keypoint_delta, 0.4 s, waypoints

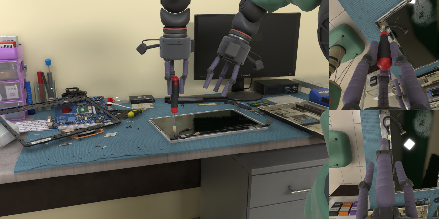R 145 215 952, -41 91 -10, -66 -23 71, 51. L 25 207 922, -1 100 7, -25 -8 97, 25. Camera 364, 0 28 96, 100 2 0

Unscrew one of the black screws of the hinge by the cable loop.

R500500500503501497497499503 L498507498490502460507497540
